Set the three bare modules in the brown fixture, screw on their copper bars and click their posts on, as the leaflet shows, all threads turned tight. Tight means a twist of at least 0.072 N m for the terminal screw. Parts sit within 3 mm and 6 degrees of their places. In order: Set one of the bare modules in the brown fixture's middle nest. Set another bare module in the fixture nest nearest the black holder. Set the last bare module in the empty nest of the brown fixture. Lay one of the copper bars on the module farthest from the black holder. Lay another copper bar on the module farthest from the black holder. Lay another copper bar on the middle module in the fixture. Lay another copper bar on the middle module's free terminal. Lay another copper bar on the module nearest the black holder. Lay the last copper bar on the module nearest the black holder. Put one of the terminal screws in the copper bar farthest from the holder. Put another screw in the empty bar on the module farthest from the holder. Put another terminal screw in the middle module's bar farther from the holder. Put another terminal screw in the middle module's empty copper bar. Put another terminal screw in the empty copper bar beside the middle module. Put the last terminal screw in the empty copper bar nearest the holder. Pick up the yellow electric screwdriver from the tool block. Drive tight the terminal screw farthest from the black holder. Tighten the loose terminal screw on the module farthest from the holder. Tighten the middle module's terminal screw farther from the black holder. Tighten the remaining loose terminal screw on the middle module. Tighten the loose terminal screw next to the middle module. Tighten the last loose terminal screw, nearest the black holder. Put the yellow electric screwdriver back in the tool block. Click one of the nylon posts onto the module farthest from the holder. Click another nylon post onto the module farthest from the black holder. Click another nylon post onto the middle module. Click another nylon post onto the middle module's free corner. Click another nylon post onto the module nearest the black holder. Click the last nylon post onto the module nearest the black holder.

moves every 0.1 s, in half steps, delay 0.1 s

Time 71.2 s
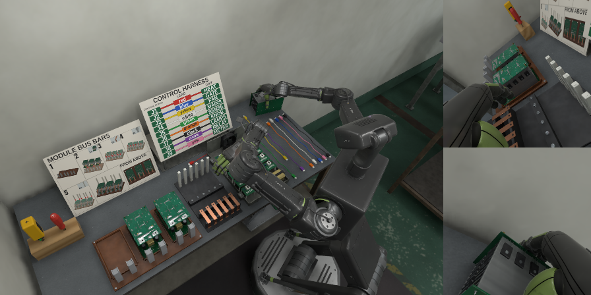C551 R579816596494599516464483592096t515486622i521608623m504596625r487596621l472605602e663760540 L523791461485599494581516556096t516521618i521385619m504384620r487384616l472388596e534723409

Rt501544503i499476505m500489499r500497501l500498501
Rt501546501i499473505m500487499r500494501
Rt501543501m500486500r500492501l500501499
Rm500485499l500501499
hold
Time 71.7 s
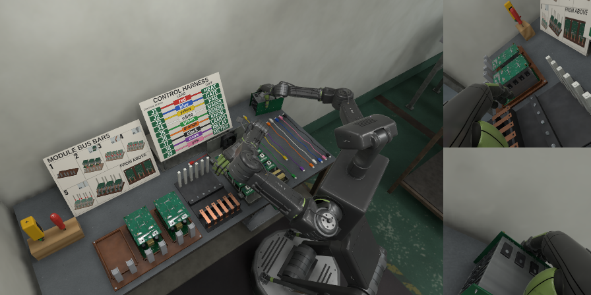C551 R579816596494599516464483592091t515494624i521604625m504596625r487596622l472605601e663760540 L523791461484599494581516556096t516521618i521385619m504384620r487384616l472388596e534723409

hold
R501496498
R501494498
R501490498e498492500
R501484498e498490500
R501482498e498494500
R499482496e494492501
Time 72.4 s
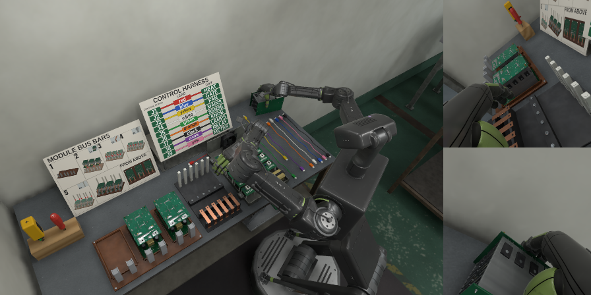C551 R579816597494599515464483592091t516494624i520604625m504595625r487596622l472605601e663759540 L523791462485599494581516556096t516521618i521385619m504384620r487384616l472388596e534723409

R499484496t500541500i500477504e494494501
Re498498499
hold
R499486496
Rt499540500r501492500
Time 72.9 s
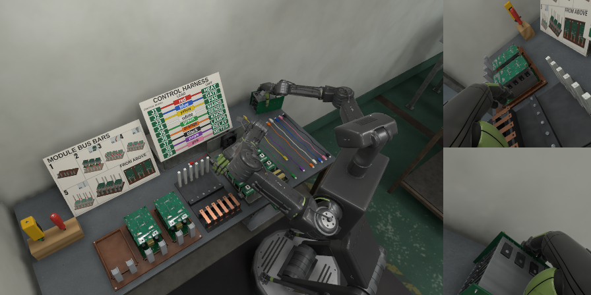C551 R579814597494599515464484592090t516494624i520603625m504595625r487596622l472605601e663758540 L523791461485599494581516556096t516521618i521385619m504384620r487384616l472388596e534722409

hold
hold
hold
R503490495
R503488495
hold
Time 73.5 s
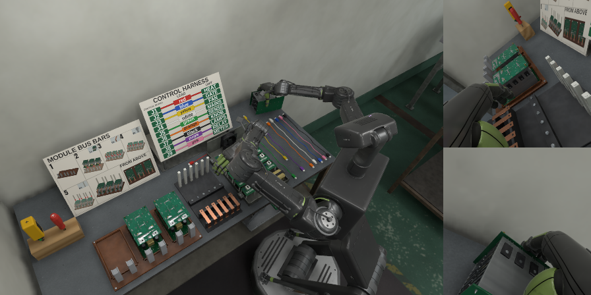C551 R579814596494599515464483592090t515494624i520603625m504595625r487596622l472605601e663758540 L523791461485599494581516556096t516521618i521385619m504384620r487384616l472388596e534722409

Rt498540500r501491501
hold
hold
R497492497500502500500
R491492498500508500500i501479504m500485499r500492500
R485492497500514500500
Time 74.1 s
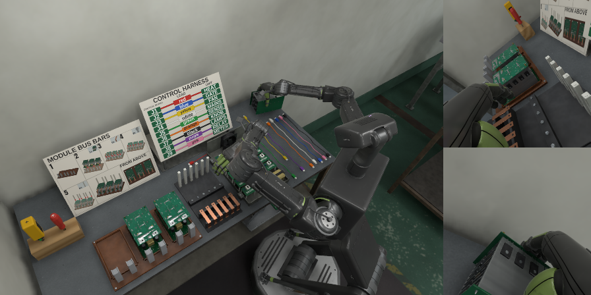C551 R578814596494599515465484592090t515494624i521603625m504595625r487596622l472605601e663758540 L523791461484599494581516556096t516521618i521385619m504384620r487384616l472388596e534722409

R481490498500518500500
R481490498501520498500
R481490498501520498500
R481492498500520500500
R482490500500520500500
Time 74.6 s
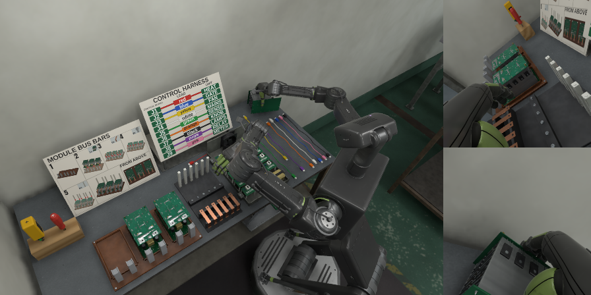C551 R573814597497599516484484597091t514494624i521603625m504595625r487596622l472605601e651759539 L522791461485599494581516556096t516521618i521385619m504384620r487384616l472388596e534722409

R482492500502518500500
R483494498502516500500
R489500496500512500500
R495502497
R501502496
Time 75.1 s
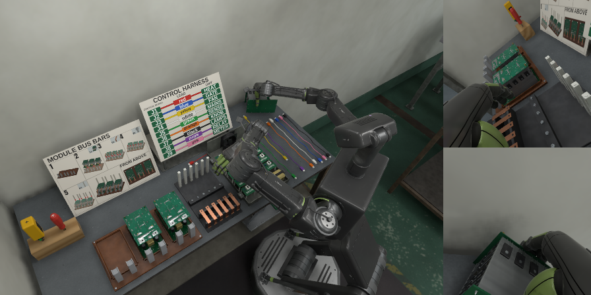C551 R569815598499599516496484599091t514494624i521603625m504595625r487596622l472605601e643760538 L522791461485599494581516556096t516521618i521385619m504384620r487384616l472388596e534722409

R501500496
hold
R501496496t500539501i499479504r501491501
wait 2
R501500498t500530502i500484504m500489500r500493501
Rt500510502i500495502m500496500r500498500
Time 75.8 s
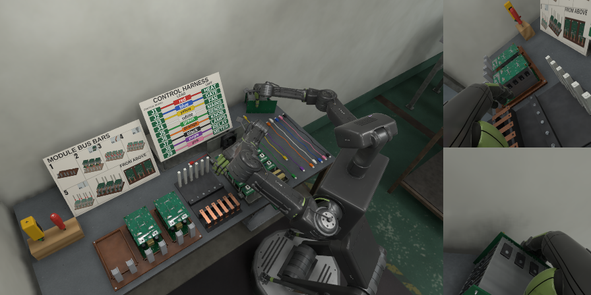C551 R569816598499599517496483598091t514494624i521604625m504595625r487596622l472605601e643761537 L523791461484599494581516556096t516521618i521385619m504384620r487384616l472388596e534722409

Rt500499500i500501500m500501500r500501500l500501499
Rt500497500i500501500m500503500r500504500l500503498
Rt500497500i500502499m500506500r500505500l500506496
Rt501491496i500511494m500519496r500517496l500511492
Rt501490495i500514492m500515496r500514496l500508494
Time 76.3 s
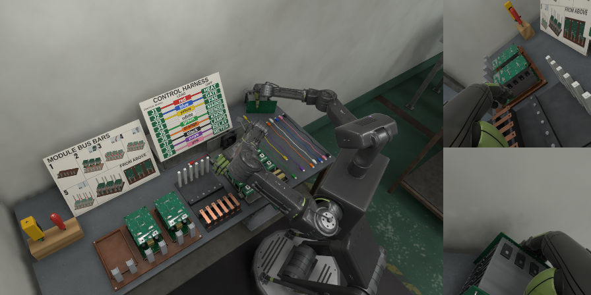C551 R569816597499599517496483598096t514485622i521608623m504600626r487600622l472609598e643761537 L523791461484599494581516556096t516521618i521385619m504384620r487384616l472388596e534723409

Rt502492495i500507496l500503498
Rt501495497i500497501l500496503
R501498498500502500500t501496497l500495504
Rt500496497
Rt502503501
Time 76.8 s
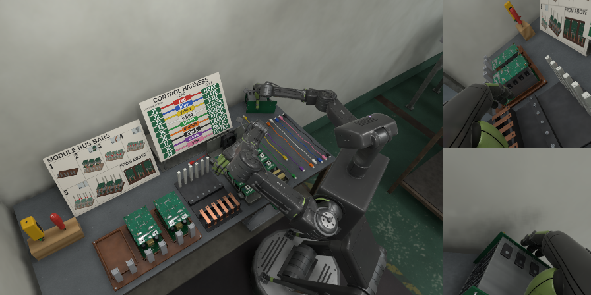C551 R569816598499599516496484599096t515475617i521614620m504613622r487613618l472612597e643761537 L523791461485599494581516556096t516521618i521385619m504384620r487384616l472388596e534723409

Rt501507504
hold
hold
Rt499502501
Rt499501500
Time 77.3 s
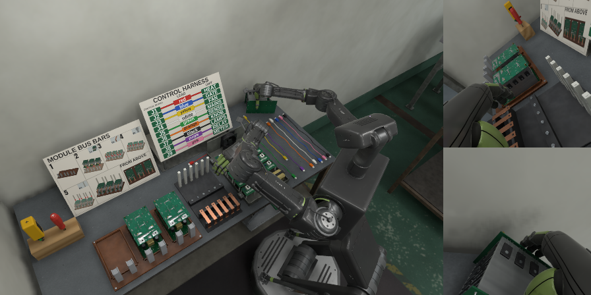C551 R569816598499599516497484599096t516480619i521613620m504613622r487613618l472611598e643761537 L523791461484599494581516556096t516521618i521385619m504384620r487384616l472388596e534722409

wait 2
R499490496
R499480496
R501462496
R504448499
R514444507494498499500
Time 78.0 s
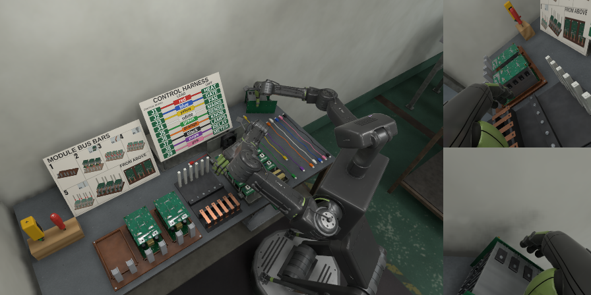C551 R569811598499599517497483599096t516481619i521613620m504613622r487613618l472611598e643760538 L523791461485599494581516556096t516521618i521385619m504384620r487384616l472388596e534722409

R527450516487498499500e511474504
R542464529484500500500e512474505
R544480531482500500500
R539490524484498500500
R524490515490498500500
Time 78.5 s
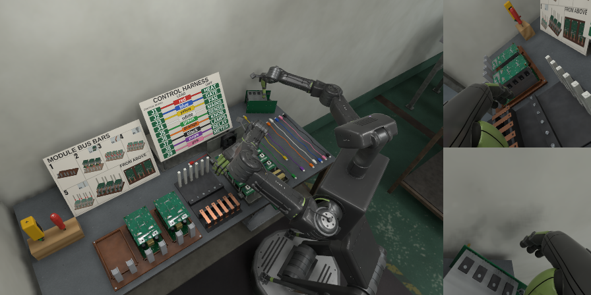C551 R579802604500600502495498600096t516481619i521613620m504613622r487613618l472611598e647754539 L523791461484599494581516556096t516521618i521385619m504384620r487384616l472388596e534722409

R512494505
hold
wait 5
R501498498
hold
hold
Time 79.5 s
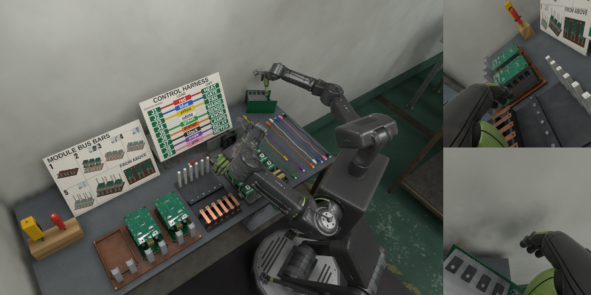C551 R580802606500600500495500600096t516481619i521613620m504613622r487613618l472611598e648754539 L523791461484599494581516556096t516521618i521385619m504384620r487384616l472388596e534722409

hold
Rm500499500
Rt500502501i499498501m500485501r500492502l500499501
Rt499504503i496495503m500454491r500459499l501481508
Rt500507504i495494503m502436465r502432474l505444502
Ri496494503m502450456r503438455l507431475
Rm502475463r503468451l505451457
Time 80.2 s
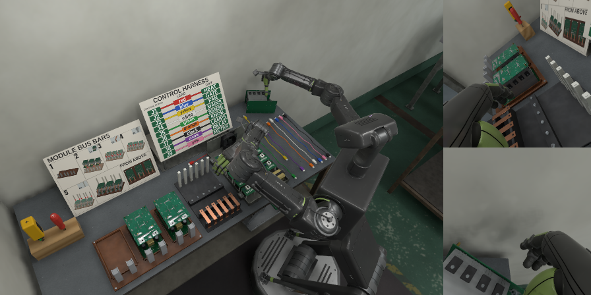C551 R580802606500600500495500600090t515484622i517609622m504568613r487573617l473589606e648754539 L523791461484599494581516556096t516521618i521385619m504384620r487384616l472388596e534722409

Rr501492470l503480463
Rm501498494l501498483
Rm500499497r500500496
R504498499t499511501i499489501l500501495
R512498505i499488501m500500499
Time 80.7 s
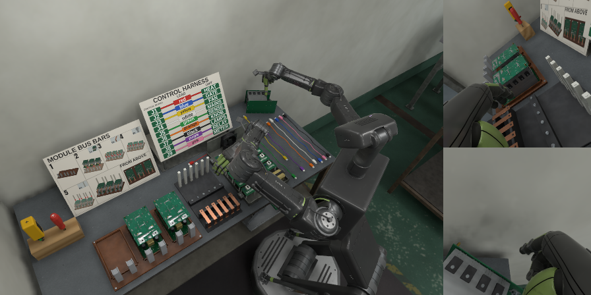C551 R580802606500600500495500600071t515488623i516604624m506544575r490540567l479538563e648754539 L523791461484599494581516556096t516521618i521385619m504384620r487384616l472388596e534722409

R521500511t500513501i500487501
R528500516t500512500i500489500
R526504514t500512500i500488500
R519510510t500512500i500489500
R511514504t500512500i500489500
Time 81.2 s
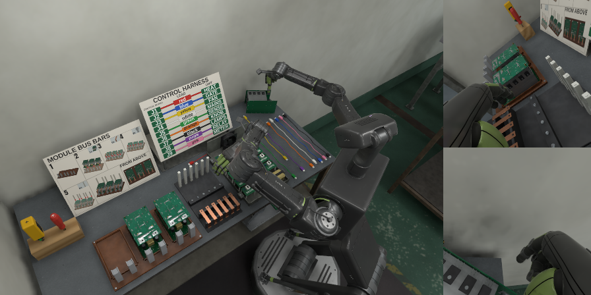C551 R585803609500600500495500600043t515507624i515585626m506544574r490540566l478539559e650754539 L523791461484599494581516556096t516521618i521385619m504384620r487384616l472388596e534722409

R506516501t500511500i500488500
R501516498t500509500i500494500
R499512496500500500500t500504500i500497500
R501508496t501508498i501488497m500500499r500500499
Rt500503500i500497500m500500501r501500500
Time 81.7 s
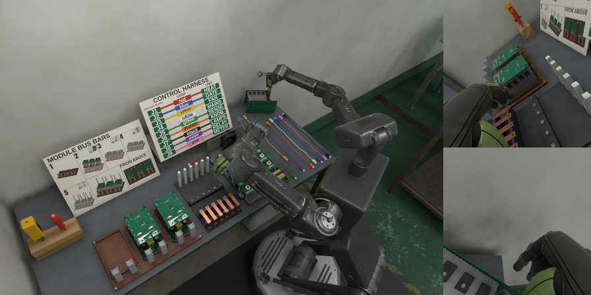C551 R586808610500600500495500600022t515521625i515572626m506544574r490540566l478539559e651756539 L523791461485599494581516556096t516521618i521385619m504384620r487384616l472388596e534722409

R501498498t501511498i501488497m500500499r500500499
Rt502523493i503479493m500500497r500500497l501500497
Rt500498501i500504501m500500501r499500500l501500500
Rm500500501r500500501
Rt499481504i498520505l500500502
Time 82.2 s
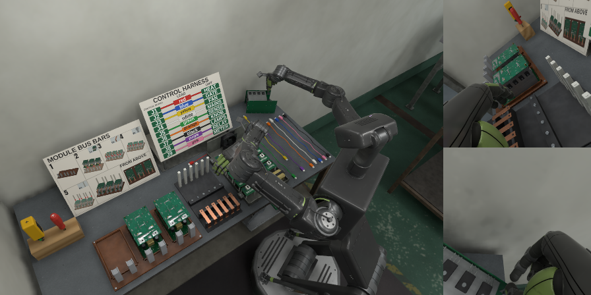C551 R587808610500600500495500600002t516534622i517558623m506543573r490540564l479539558e651757539 L523791461484599494581516556096t516521618i521385619m504384620r487384616l472388596e534722409

R501498496t500490501i499509501
R500494492t500496500
hold
hold
hold
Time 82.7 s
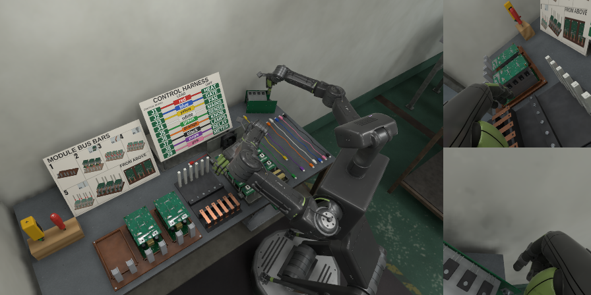C551 R586808610500600500495500600023t515520625i515572626m506544574r490540566l479539559e651756539 L523791461485599494581516556096t516521618i521385619m504384620r487384616l472388596e534722409

hold
R501504498t500505499i500496499
R501510498t501515497i501486497m500500498r500500498l500500499
R501516496t500506499i500495499m499500500r499500500l501500500
R501516496t501514497i502487497m500500498r500500498l500500498
R501516496t500498501i500501501m500500501r500500501l500500501
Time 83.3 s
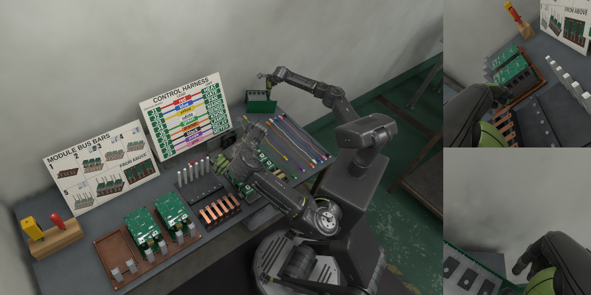C551 R587811610500600500495500600008t516530623i516563624m506543573r490540565l479539559e651758539 L523791461484599494581516556096t516521618i521385619m504384620r487384616l472388596e534722409

R501512498t500510497i501489497m500500499r500500499l500500499
R500506498t499499501i499501501m500500501r500500501l500500501
Rt499493502i499506502m500500502r500500501
Rt498490503m500500502
Rt499494502i500500502
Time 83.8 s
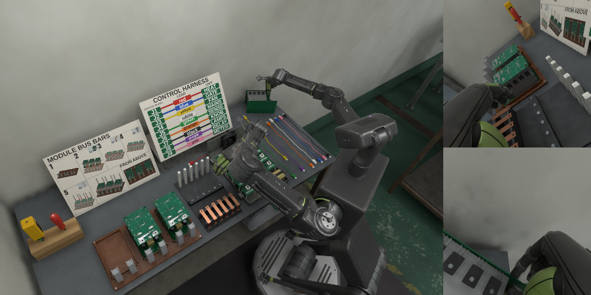C551 R586814610500600500495500600008t516530624i516563625m506543574r490540566l478539559e651759539 L523791461485599494581516556096t516521618i521385619m504384620r487384616l472388596e534722409

Rt499500500i500496500
Rt500502500i500494500
Ri500493499
Ri500494500
Ri501494500
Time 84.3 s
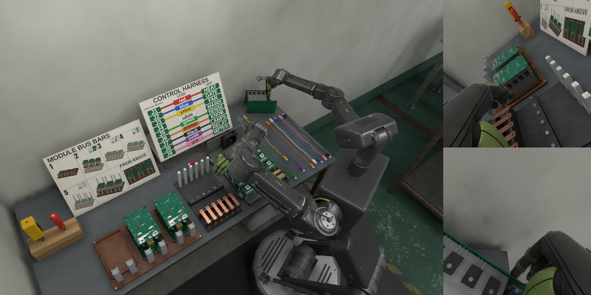C551 R587814610500600500495500600008t515528625i516558626m506543574r490540566l478539559e651759539 L523791461484599494581516556096t516521618i521385619m504384620r487384616l472388596e534722409

Ri501495500
Rt501506499i501496499
R501496496t502516496i502488495m500500498r500500498l501500499
Rt500507500i500498500m500500499r500500501l501500500
Rt500505499i500496499r500501500
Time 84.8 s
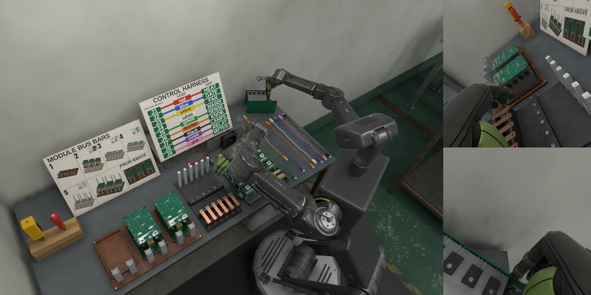C551 R587814610500600500495500600000t515532624i517550625m506543574r490540566l478539559e651759539 L523791461484599494581516556096t516521618i521385619m504384620r487384616l472388596e534722409

Rt499512495i502487494m500500498r500501498l500500498
Rt501523490i505476487m500500497r500500497
Rt501523490m500500497r500500497
Rt501526489i505477486m500500497r500500497l501501498
Rt500518493i503483491m500500497r500500497l501501498
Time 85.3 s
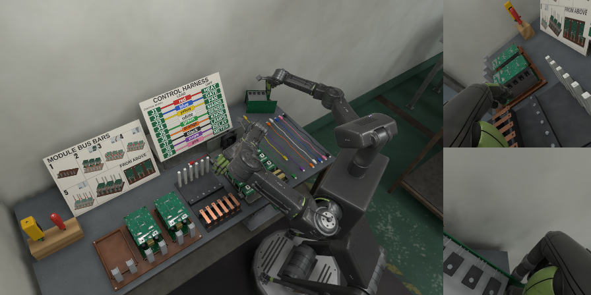C551 R586814610500600500495500600000t517536623i517548624m506544570r490540563l479539557e651759539 L523791461485599494581516556096t516521618i521385619m504384620r487384616l472388596e534722409

Rt499509497i502490496m500500497l501501498
Rm500500497r500500497l500500498
Rt499511496i502488494m500500497l500500498
Rt499509497i501489495m500500497r500501497l500500498
R501494496504498499500t499511497i501487495m500500497l500501498
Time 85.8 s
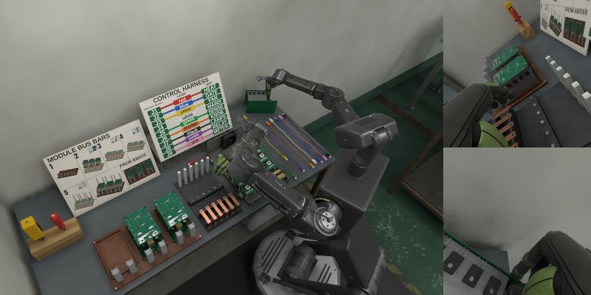C551 R587814610500600500495500600000t518536623i520549625m506544566r490541559l479540554e651759539 L523791461484599494581516556096t516521618i521385619m504384620r487384616l472388596e534722409

R498490490508496500500t498515495i500484493m500501498l500501498
R497484486515494501500t498511497i501487495r499501498
R494478485519492502500t499512496i500485493m500501499l500501499
R490478486521488501500t500516494i502482491r499501499
R491480488521486501500t501520492i504480490r500501499
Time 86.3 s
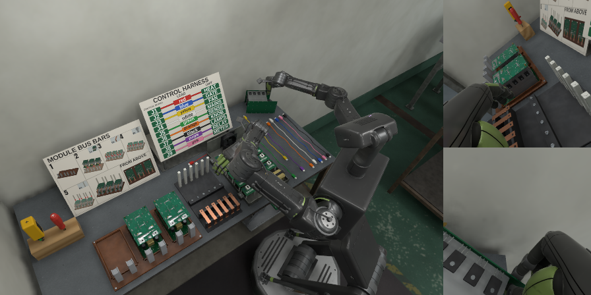C551 R586812609500600510491490599000t517535624i517549625m506545563r490542556l478542551e656759540 L523791462485599494581516556096t516521618i521385619m504384620r487384616l472388596e534722409

R491482488521486501500t501522491i503477488
R491482488519484502500t500515495i502485493r500501499e519492502
R493484489519484504500t501516494i503483492e523494501
R493484487520484506500t500513496i502486494
R497486486518486506500t500511496i502488495
